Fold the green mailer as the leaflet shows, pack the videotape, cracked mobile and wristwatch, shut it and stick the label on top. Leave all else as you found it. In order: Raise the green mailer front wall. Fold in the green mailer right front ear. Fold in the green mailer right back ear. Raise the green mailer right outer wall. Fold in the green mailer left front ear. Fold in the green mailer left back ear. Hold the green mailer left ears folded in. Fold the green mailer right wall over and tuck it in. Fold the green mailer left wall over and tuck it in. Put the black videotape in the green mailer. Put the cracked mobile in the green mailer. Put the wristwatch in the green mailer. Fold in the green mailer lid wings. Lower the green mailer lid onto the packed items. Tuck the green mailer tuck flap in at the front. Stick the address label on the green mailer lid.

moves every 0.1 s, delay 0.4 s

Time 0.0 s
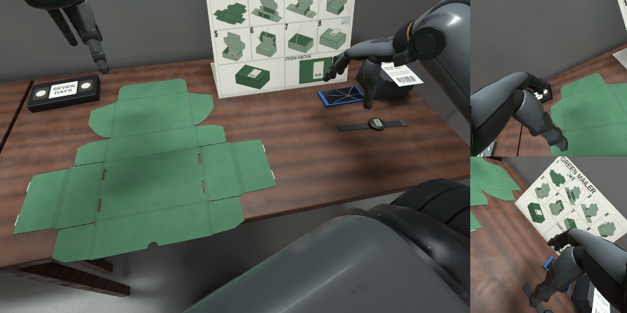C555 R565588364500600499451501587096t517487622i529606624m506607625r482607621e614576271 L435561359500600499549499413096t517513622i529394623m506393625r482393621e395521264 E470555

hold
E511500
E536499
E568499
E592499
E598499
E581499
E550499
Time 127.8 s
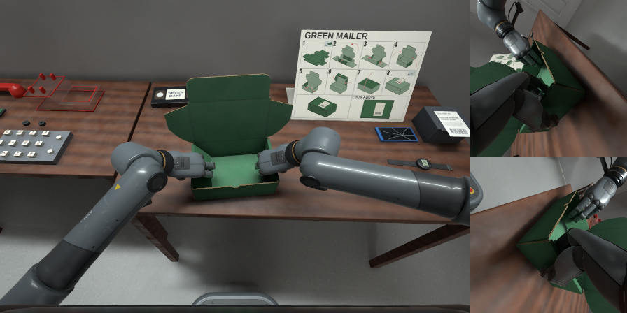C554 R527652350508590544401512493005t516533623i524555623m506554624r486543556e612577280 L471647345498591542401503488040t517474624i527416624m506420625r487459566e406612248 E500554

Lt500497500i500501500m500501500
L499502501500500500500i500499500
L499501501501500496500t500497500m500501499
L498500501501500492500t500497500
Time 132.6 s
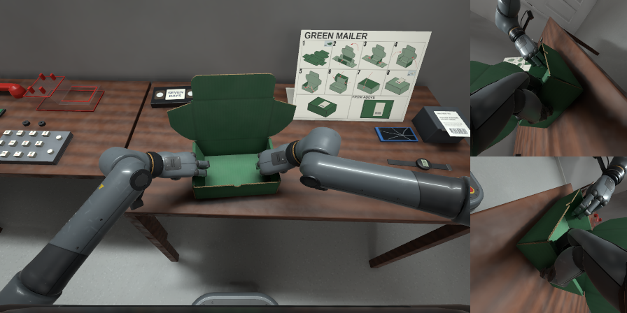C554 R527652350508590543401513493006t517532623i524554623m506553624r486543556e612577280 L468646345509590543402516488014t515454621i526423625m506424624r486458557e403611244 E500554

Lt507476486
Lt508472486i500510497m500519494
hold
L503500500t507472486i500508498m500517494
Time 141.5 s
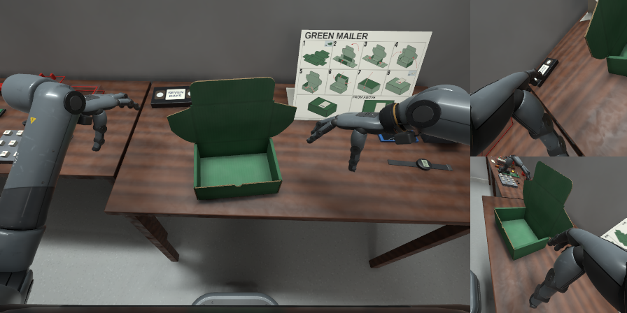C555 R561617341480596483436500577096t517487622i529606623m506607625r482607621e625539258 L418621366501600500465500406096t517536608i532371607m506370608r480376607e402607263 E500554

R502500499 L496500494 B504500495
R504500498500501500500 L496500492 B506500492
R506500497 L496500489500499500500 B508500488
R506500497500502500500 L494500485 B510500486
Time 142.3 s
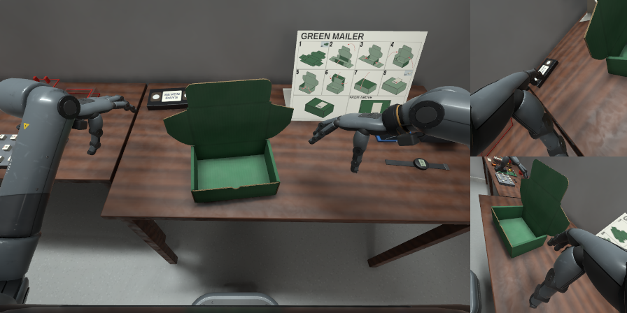C554 R562617340480596483437500577096t517487622i529606623m506607625r482607621e625537256 L416621363501600500466500406096t517536607i532370607m506369607r480370604e402608259 E500554

R502500498 L484500473500497500500 B515500480
L484500471500496500500 B515500480
L484500472499496500500 B515500480
L484501473499497500500 B515500481
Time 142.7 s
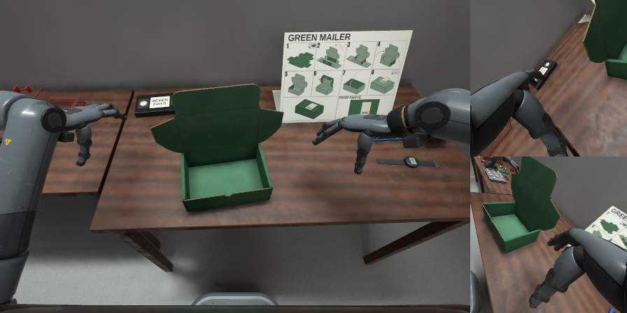C555 R564617339479596484438500579096t517487622i529606623m506607625r482607621e625535255 L411621354501600500470500405096t517536607i532370607m506369607r480370604e401609250 E500554

R499500501 L485501474500497500500e506502477 B513500483
R498500502 L486500476500496500500 B512500485
R498499501500499500500 L487499478499496500500 B510500487
R497499501 L489500481499497500500 B508500489
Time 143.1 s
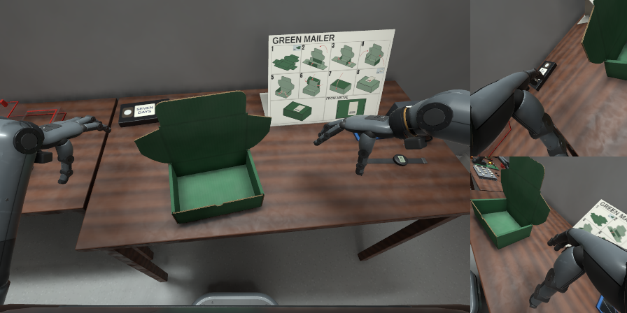C554 R564617338479596484439500579096t517487622i529606623m506607625r482607621e625535254 L404621342501600500475500403096t517536607i532370607m506369607r480370604e401609238 E500554

R496500502500499500500 L491501485500498500500 B506500492
R495500502500499500500 L492500488500498500500 B504500496
R494500503500499500500 L494500492
R494500503500499500500 L495500494500499500500
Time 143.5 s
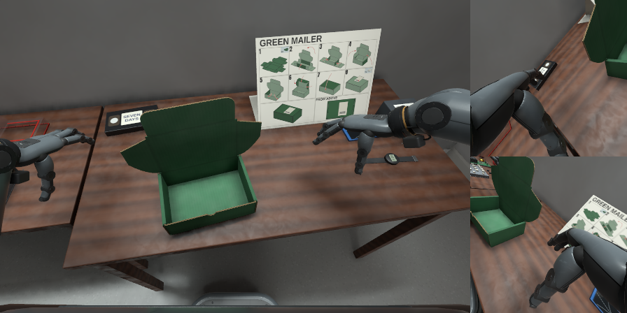C555 R564616339479596483438500579096t517487622i529606623m506607625r482607621e625536255 L397621331501600500481500402096t517536607i532370607m506369607r480370604e403609228 E500554

R495499502500499500500 L496500495500499500500
hold
R500500500
hold
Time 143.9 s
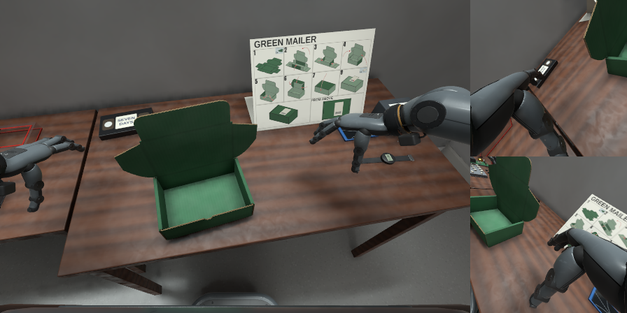C555 R562617340479596483437500578096t517487622i529606623m506607625r482607621e625538256 L394621326501600500483500401096t517536607i532370607m506369607r480370604e404609223 E500554

hold
L500500501500499500500t500499501i500501501m500500501r500501501
L502504509500494500500t500495504i499506505m500506506r501505504
L504508517500488500500m500510509
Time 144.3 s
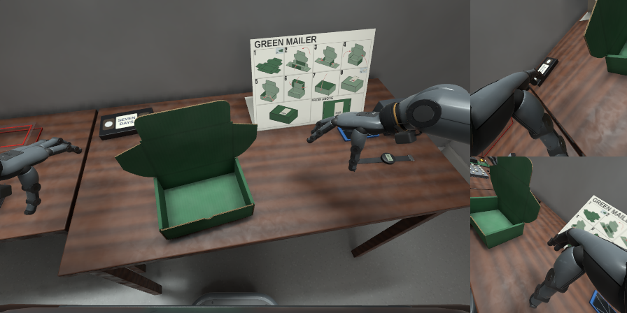C555 R561616340480596483436500577096t517487622i529606623m506607625r482607621e625539257 L393621325501600500484500401096t517536607i532370607m506369607r480370604e405609223 E500554

L505511523500485500500i499506504m500506504r501505504
L506512528500483501500t499497504i499505504m500505503r500504504
L506513534500483501500t499496504m500502501r500504504
L506513539501484500500t500496504i500499500m500500501
L506512545501488500500t500492505i500503501m500503501r500502501
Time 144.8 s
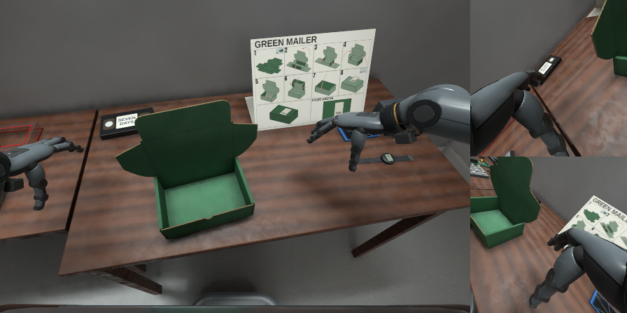C554 R561616341480596483436500577096t517487622i529606623m506607625r482607621e625539258 L394623329501600500493500400096t517533609i531375611m506374613r480374607e405610225 E500554

L506510549501492501500t500499501i500501500m500501500
L505508551t500497501i500504502m500502501
L505508551500499500500t500492503i500506503m500503501
L505507551t500504498i500499500m500499500
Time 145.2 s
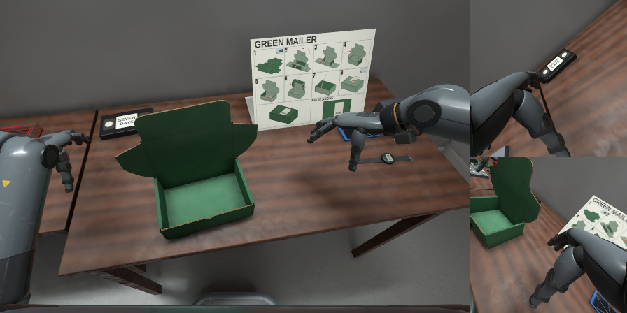C554 R561616340480596483436500577096t517487622i529606623m506607625r482607621e625538257 L396628343501600499518499402096t517528614i531379614m506378615r480378612e408614237 E500554

L505507551t500505497
L504507551t500506497
L504507550
L504507549
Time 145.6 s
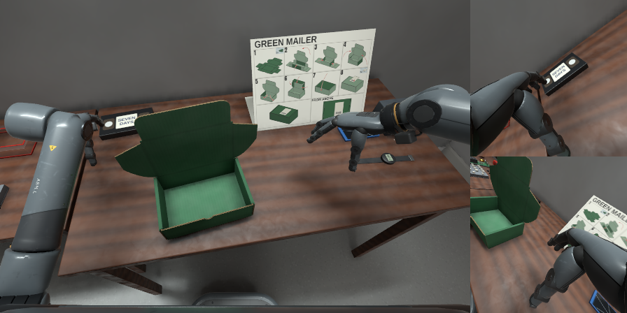C555 R561616340480596483436500577096t517487622i529606623m506607625r482607621e625538257 L399633365501600499526499403096t517522617i530383616m506381616r481379612e410613257 E500554

L504507547
L504506540
L503504530
L501502516
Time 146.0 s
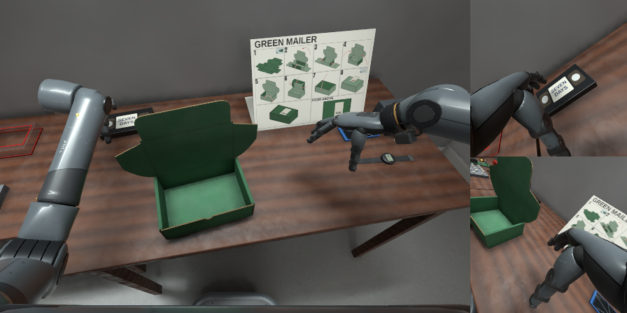C555 R561616340480596483436500577096t517487622i529606623m506607625r482607621e625538257 L401636387501600499526499403096t517527615i531380615m506379616r481379612e413607277 E500554

hold
hold
hold
L500511500
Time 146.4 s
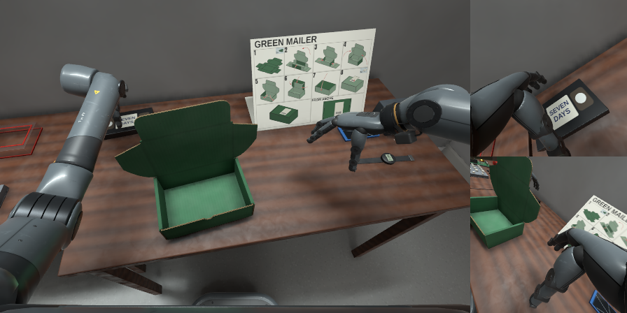C555 R561617340480596483436500577096t517487622i529606623m506607625r482607621e625538257 L403638404500600499526499403096t517527615i531380615m506379616r481379612e418598292 E500554

L500522501
L500528501
L500529500
L500527499
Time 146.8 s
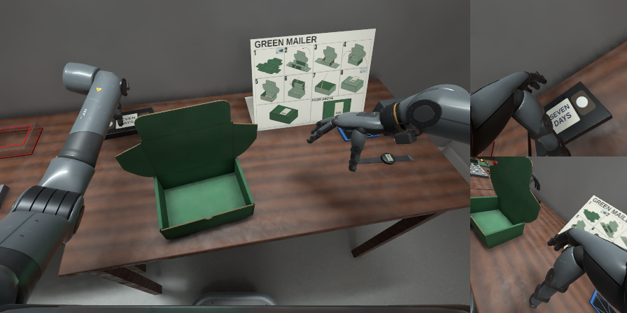C554 R561616341480596483436500577096t517487622i529606623m506607625r482607621e625539257 L403639405500600500525499403096t517527615i531380615m506379616r481379612e418597293 E500554

L500522500
L500512500
hold
hold
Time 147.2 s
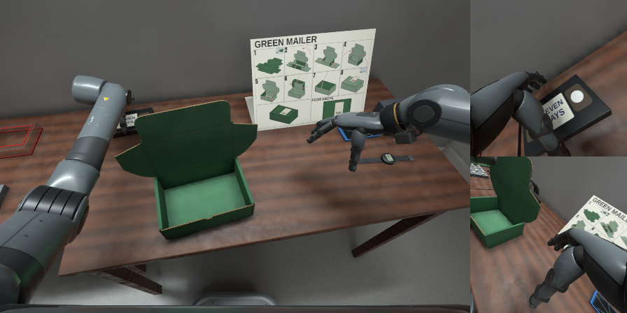C555 R561616340480596483436500577096t517487622i529606623m506607625r482607621e625539257 L403650405501600499525499403096t517528615i531380615m506379616r481379612e420598294 E500554

Lt500497501i500502502m500503502r500502502
Lt500494502i500504504m500505504r500504503
Li499505504r501505503
Lt500495502i499508504m500505503r501505503
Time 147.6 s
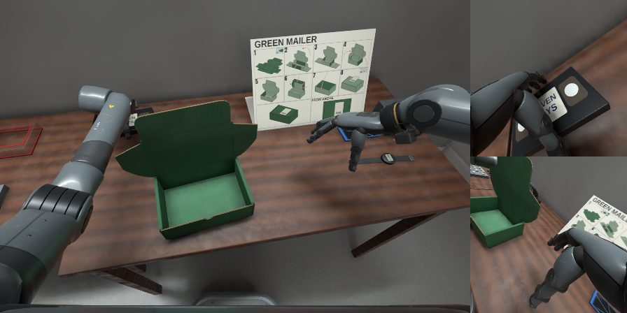C555 R561616340480596483436500577096t517487622i529606623m506607625r482607621e625538257 L403656405500600500525500403096t517528615i531380615m506379616r481379612e421598294 E500554

Lt500495503i499509505m500506503r500505503
Lm500505503r500504503
Lt500499501i499506503m500505503r500504503
Lt500501499i500502501m500505503r500504503
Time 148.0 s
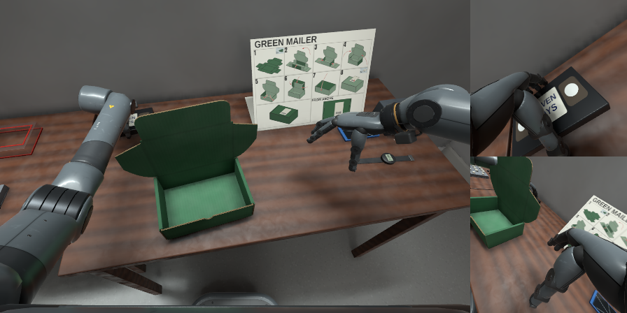C555 R561616340480596483436500577096t517487622i529606623m506607625r482607621e625539257 L403655405500600500526500403096t517522617i530384618m506384620r481384615e421598294 E500554

Lt500502498m500505502r501506503
Lt500497501m500505501r501506502
Lt500495503m500505500r501506501
Lt500496503m500504500r500504500
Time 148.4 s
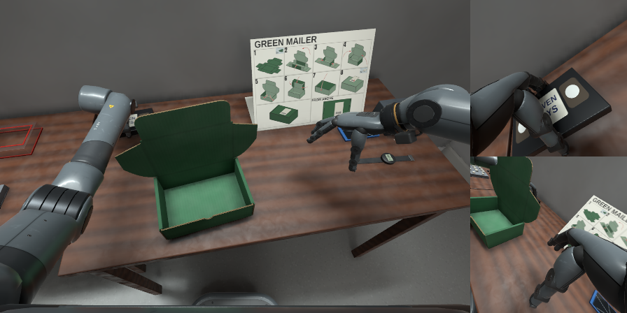C555 R561616340480596483436500577096t517487622i529606623m506607625r482607621e625538257 L403655405500600500526500403096t517519619i529392623m506390623r482389619e421598294 E500554

Lt500501499m500505500r500504500
Lt500498500i500503501m500500499r500504500
Lt500479506i499511504m500504501r500501500
Lt501462508i499518505m500508501r500503500
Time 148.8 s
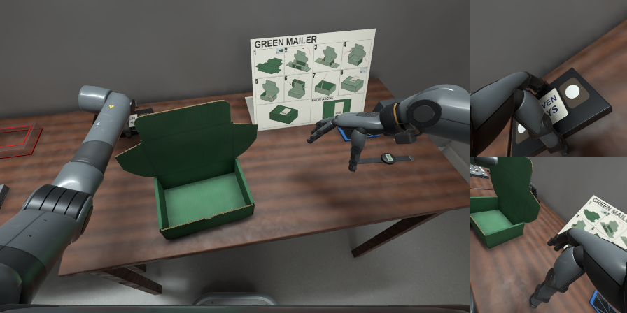C554 R561616340480596483436500577096t517487622i529606623m506607625r482607621e625539257 L403655405500600500526500403096t517518620i529391622m506397625r482396621e421598294 E500554

Lt502451507i498524505m500513501r500505501
Li498525505r500507501
L500502500t502455504i498525505m500513500r500507501
Li498525505m500512500
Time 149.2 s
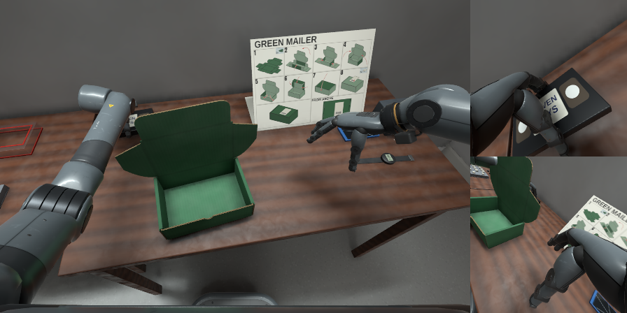C554 R561616341480596483436500577096t517487622i529606623m506607625r482607621e625539257 L403655405501600499526499403096t516519619i529393623m506398625r482397621e421598294 E500554

Li498524505
L500500500
L500491499
L500480499
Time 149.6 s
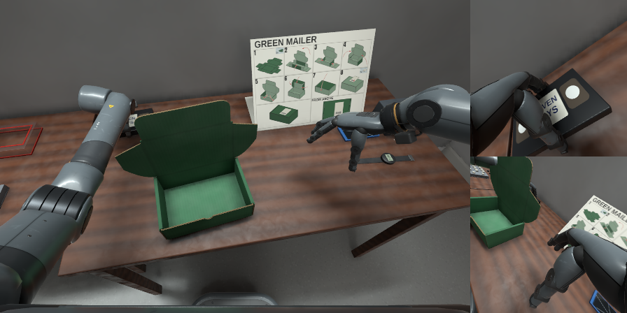C554 R561616340480596483436500577096t517487622i529606623m506607625r482607621e625539257 L403655406501600500526500403096t516516621i529393623m506399625r483399621e421598294 E500554

L500467499
L501460499
L501461498
L501470498t503455504i499521504r500508501
L500484499
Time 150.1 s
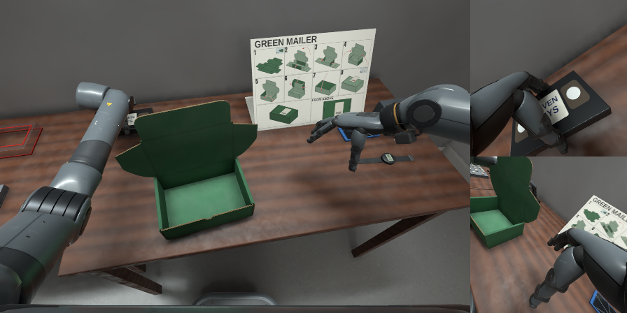C555 R561617340480596482436501577096t517487622i529606623m506607625r482607621e625538257 L403651405501600500526499403096t516516621i529395624m506399625r482398621e420598293 E500554

hold
hold
L499497488
L498495474
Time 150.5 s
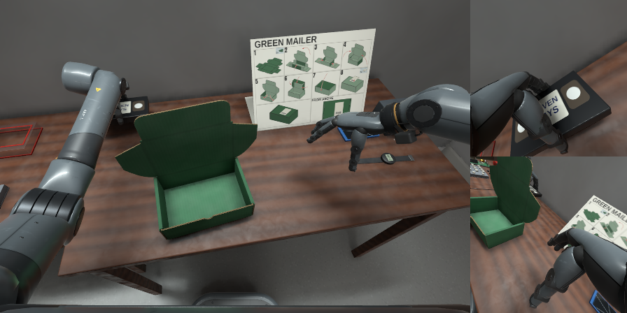C554 R561616340480596483436500577096t517487622i529606623m506607625r482607621e625539257 L403636404500600500525500403096t516515621i529395624m506399625r482398621e418598293 E500554

L497495463
L497494458
L497495453
L498495451
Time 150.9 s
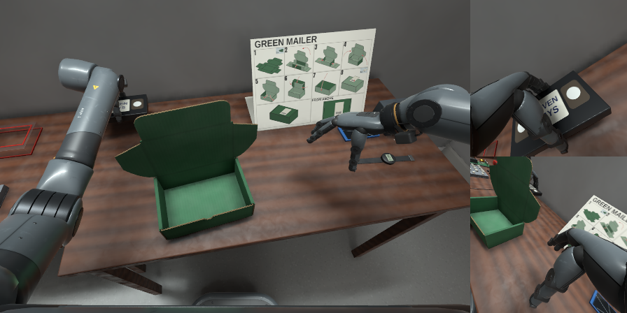C555 R561617340480596482436501577096t517487622i529606623m506607625r482607621e625538257 L403635402500600500525500403096t516515621i529395624m506399625r483399621e417599291 E500554

L498494451t503455504i499520504r500508501
L497494450
L497494451
L498494451
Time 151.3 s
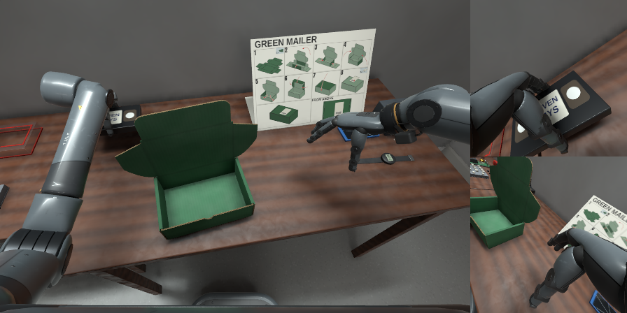C555 R561616340480596482436501577096t517487622i529606623m506607625r482607621e625539257 L402633385500600500525500403096t516515621i529395624m506399625r483399621e413608275 E500554

L498494452
L498495455
L497495462i499520504r500508502e499500465
L498497469
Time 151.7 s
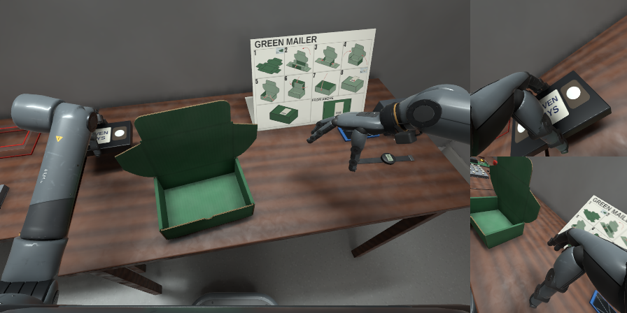C555 R561616340480596482436500577096t517487622i529606623m506607625r482607621e625539257 L400630364500600500526500403096t517515621i529395624m506399625r483399621e411614257 E500554

L499498482i499520504r500508502
Li499520504r500507501
Li499519504r499507501
Li499519504r499507501
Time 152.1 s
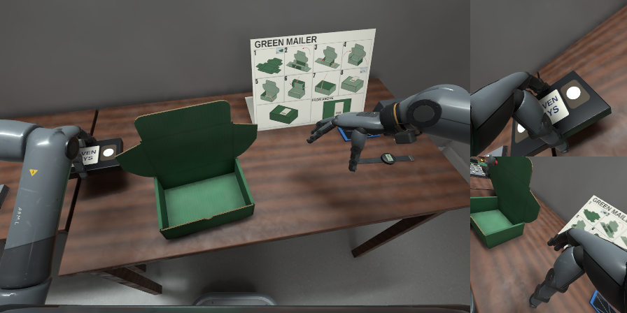C554 R561616340480596482436500577096t517487622i529606623m506607625r482607621e625539257 L399628345500600500526500403096t517515621i529395624m506399625r483399621e411615240 E500554

Li499519504r499507501
R501499499 L501499501i499519504r499508501 B500500501
R502500500 L502499503500501500500i499519504r499508501 B499500503
R502500501500501500500 L503500504i500519504r499508501 B498500505
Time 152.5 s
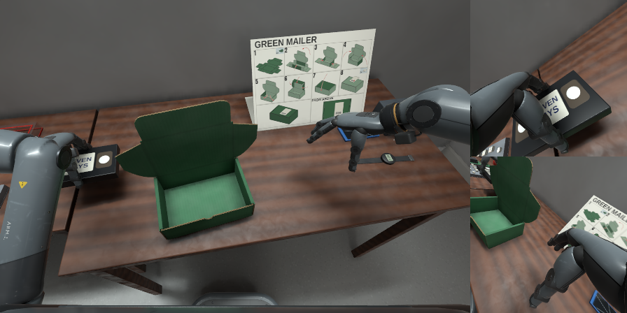C555 R561617340480596482436500577096t517487622i529606623m506607625r482607621e625539257 L399627341501600500525500403096t517515621i529395624m506399625r483398621e411615236 E500554

R502500502 L503499505i500519504r499508501 B497500508
R503499501 L503499506i500519504r499508502 B496500511
R505499501500501500500 L504499508500501500500t502456504i500519504r499508502 B495500513
R507500501500502500500 L507499510500502500500i500519504r499508502 B495500514
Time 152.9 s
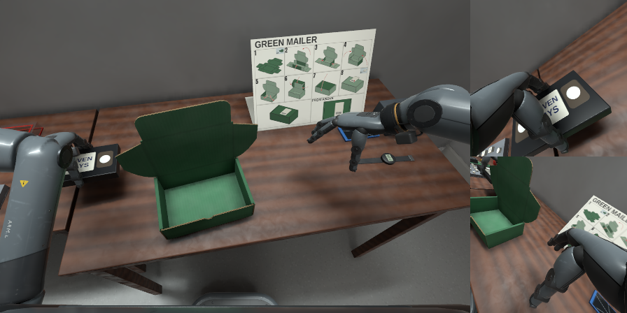C555 R561617341480596483436500577096t517487622i529606623m506607625r482607621e625538257 L399627341501600500525499403096t517515621i529395624m506399625r483399621e411615237 E500554

R509500501500502500500 L510499514501503500500i500519504r499507501 B494500515
R511500501500503500500 L512499516501503500500i500519504r499507501 B493500516
R513500500500503500500 L513499517500503500500i500519504r499507501 B493500518
R514500499500503500500 L513499517500503500500i500519504r499507501 B493500520
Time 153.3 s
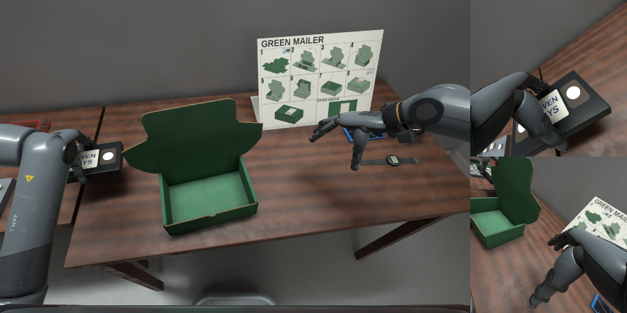C555 R562616341479596483437501578096t517487622i529606623m506607625r482607621e625538257 L400627344501600499524499403096t517515621i529395624m506399625r483398622e411615239 E500554

R514500499500503500500 L515499519500503500500i500518504r499507501 B492500521
R515500499500504500500 L517499520500504500500i500518504r499507501 B491500522
R516500498500504500500 L518499521500504500500i500518504r499508501 B491500523
R517500498500504500500 L519499521501504500500i500518504r499508501 B491500524
